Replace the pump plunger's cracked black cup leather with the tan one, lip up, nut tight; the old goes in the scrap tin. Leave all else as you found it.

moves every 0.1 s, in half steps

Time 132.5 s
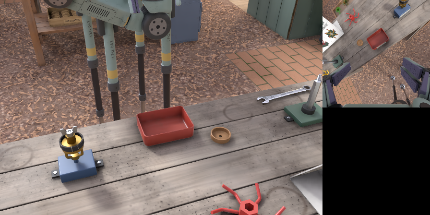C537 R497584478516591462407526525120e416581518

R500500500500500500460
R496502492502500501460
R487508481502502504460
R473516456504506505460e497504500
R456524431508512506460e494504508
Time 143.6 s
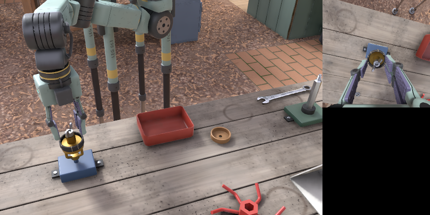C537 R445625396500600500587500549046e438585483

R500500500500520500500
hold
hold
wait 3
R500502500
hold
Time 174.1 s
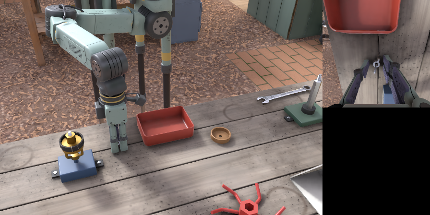C537 R469656419500600500531500405036e421600495

hold
R500492500
R500480500
R497458498500504500500
R495434494500510500500
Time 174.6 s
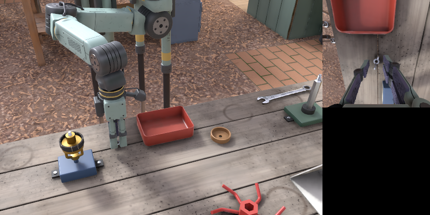C537 R469650418500600500529500404036e421599495

R488420489500518500500
R481420482500530500500
R473426476500538500500
R469434471500540500500
R466440465500540500500
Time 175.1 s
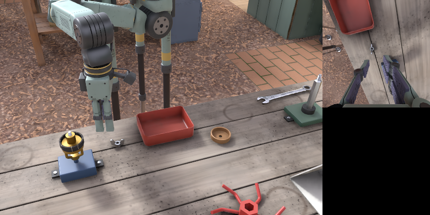C537 R463631413500600500501500400036e426589494

R459442461500540500500
R456448458500540500500
R454454457499538502500
R454464457499536502500
R458476460499532502500
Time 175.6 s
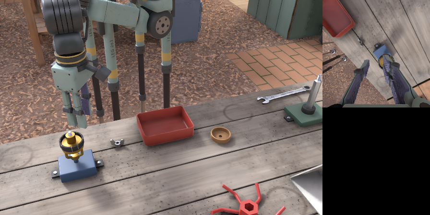C537 R451619402500600500467501405036e434584488

R461494462499526502500
R466512468499522502500
R476532478500514500500
R488544489
R494544495499502502500
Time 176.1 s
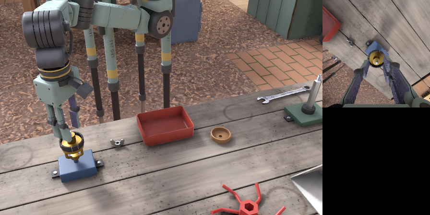C537 R445625396500600501455501411036e437587483

R498532499
R500518500
hold
hold
hold
R500500500500500500464
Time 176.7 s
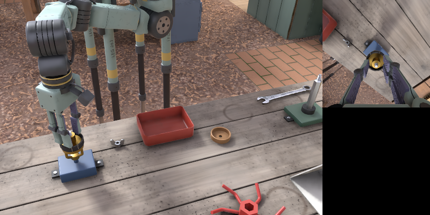C537 R445628396500600500454500411036e435588484

hold
hold
hold
hold
hold
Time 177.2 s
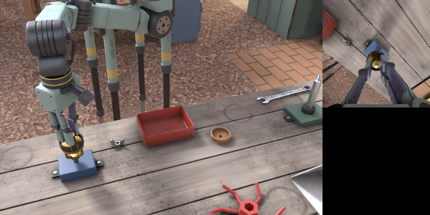C537 R445629396500600500454500411020e435588484

hold
hold
R500496500
R500484500
R500468500
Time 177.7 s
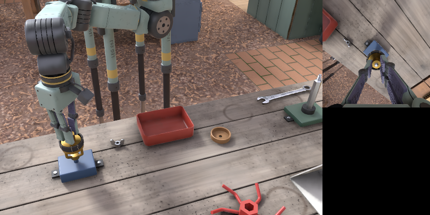C537 R445627396500600500454500411020e436588483

R502450501
R503440500
R514446498500504500500
R527464497500510500500
R547490497500520500500
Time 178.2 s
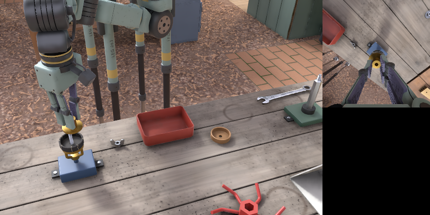C537 R449615396500600500450500413020e441583481

R561512494500528500500
R571532494500536500500
R568544495500540500500
R562552496498540499500
R560556496498540499500
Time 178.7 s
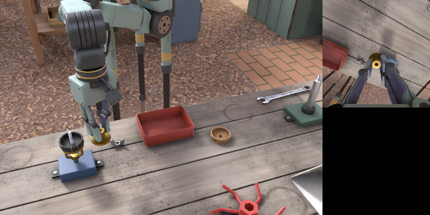C537 R465625394500600500425499434020e443584480

R555562495501540498500
R550564496501540498500
R540564496500538500500
R531562498500534500500
R523558499498528499500
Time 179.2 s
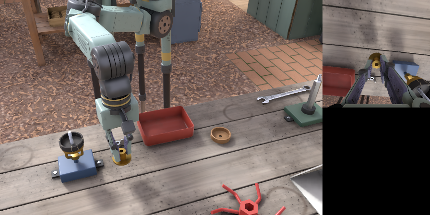C537 R476641394500600500408500461020e443590477

R516558499498522499500
R508550499500514500500
R503540500500506500500
R502528501
R499518502
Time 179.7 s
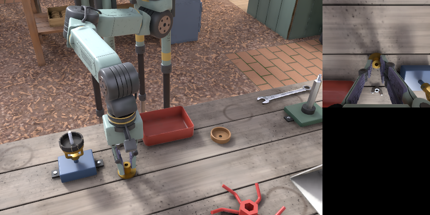C537 R478652394500600500405500469020e441595476

R500506500
hold
hold
R500502500500500500540
R500502500500500500540
R500500500500500500540
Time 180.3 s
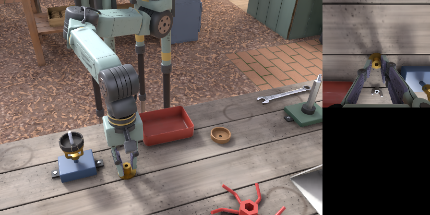C537 R478653394500600500405500469027e441595476

R500498500500500500540
R500500500500500500537
hold
hold
hold
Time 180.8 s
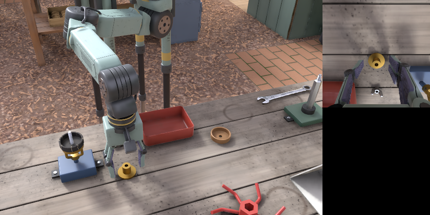C537 R478653393500600500405500469070e441595476

hold
hold
R500490500
R500476500
R496454499494504498500
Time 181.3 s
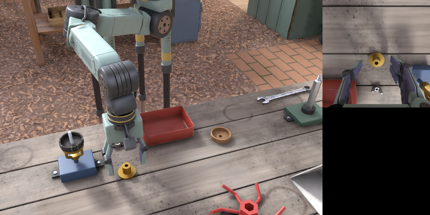C537 R478650393500600500405500469072e441594476

R490436500485510497500
R480428503476518492500
R476436502471520492500e449484554
R470444503467522494500e444494558
R469450502466522495500e448496559
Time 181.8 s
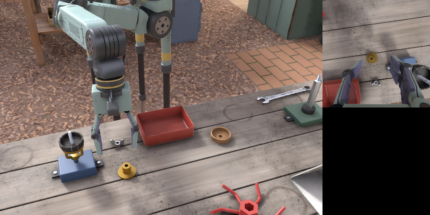C537 R472633394503597476401499485072e432588487

R463450503466524495500e448506559
R460452504466522495500e452510557
R458454504465522497500e456500562
R457458506466522500500e464490560
R454460506467524501500
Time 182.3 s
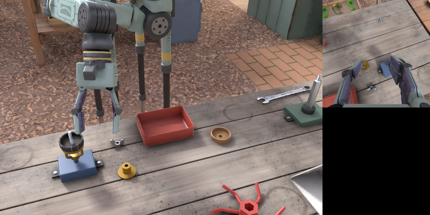C537 R462621395497585447400500505072e420588503

R449466505466524503500
R445474507467522505500e469510557
R444486509467522505500e465536549
R448508507469522505500e468546538
R458532504471520506500
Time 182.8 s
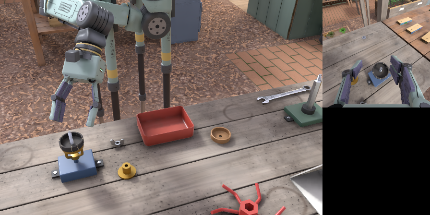C537 R448618397481566427403500525072e412593516

R473550503478514506500
R488558503488508503500
R497550500
R498536499
R498520499
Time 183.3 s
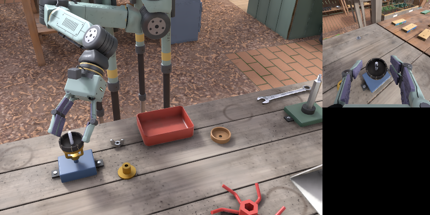C537 R446630397476560423405501530072e409600519

hold
hold
hold
R500500500499500502480
hold
hold
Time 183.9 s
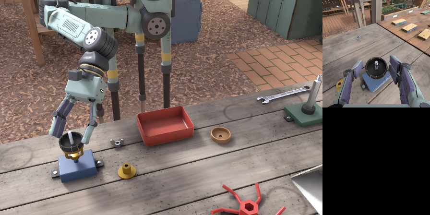C537 R446631397476559423405500530065e409601519

hold
hold
hold
R500492500
R500480500
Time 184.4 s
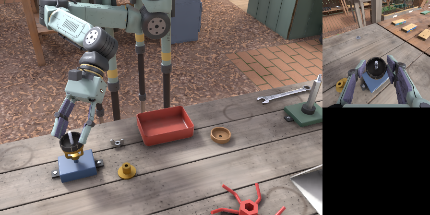C537 R446630398476559423405500530054e409601519

R500460500500500500497
R500444500
R502438501e509462504
R503444502
R512458511500498500500
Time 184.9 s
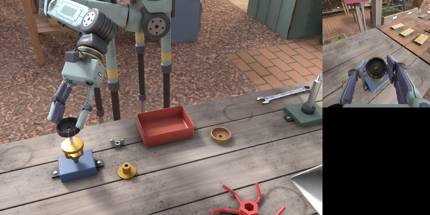C537 R446617398476559423405500530054e411594519

R529474525500492500500
R547490541500482500500
R555506550503472500500
R561516552503464500500
R563522553503460500500
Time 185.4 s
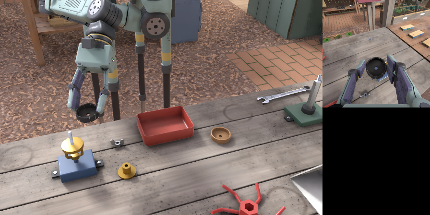C537 R457615408490560421401500512054e408595526

R563526553503460500500
R561528552503460500500
R561530552503460500500e483574517
R560532553503460500500e486606499
R560534553503460500500e491608496
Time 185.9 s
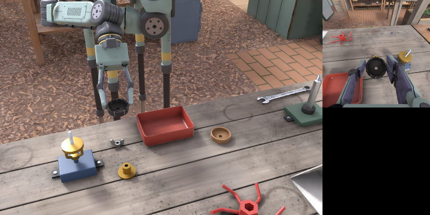C537 R473622422517561423403500478054e404611532

R561534552503460500500e498592496
R560534550503460500500e502582497
R558536549502462501500e505574496
R557534551502462501500e506554502
R552534547502466501500
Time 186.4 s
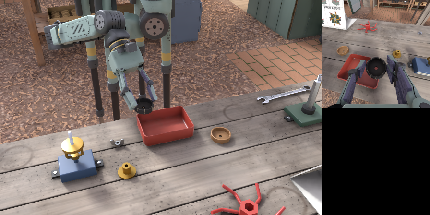C537 R488631435541563434416499446054e404631532

R547532541503472500500e507540500
R539530535503482500500e509542494
R532524528502490501500
R520518517
R510510510500498500500
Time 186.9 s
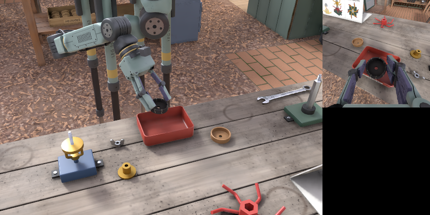C537 R498638443550564441425499434054e406639532

R502506504
R500502500
hold
hold
R506502492
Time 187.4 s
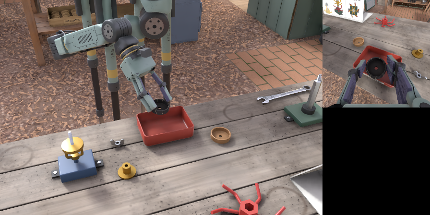C537 R498639443551563442425500434054e406640533

R514508481
R523520468
R525532461
R521542468
R514544481500502500500
